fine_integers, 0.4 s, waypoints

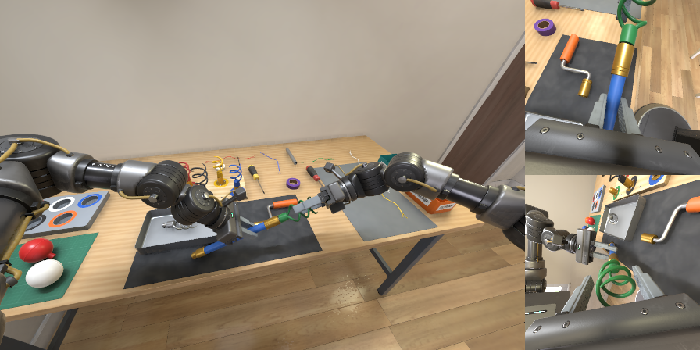R 516 -71 166, -21 88 -44, 59 -25 -77, 70. L 484 66 98, 26 -59 -76, -95 -28 -11, 21. Base. Camera 137 7 581, 79 6 -61, 8 -100 0
51600,-7130,16643,-18784,-7667,-1981,6969,48439,6643,9783,21140,-16444,8667,2136,0,0,0

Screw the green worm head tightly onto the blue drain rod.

51609,-7122,16626,-20263,-878,2390,3891,48386,6657,9940,21112,-16420,8719,758,0,0,0
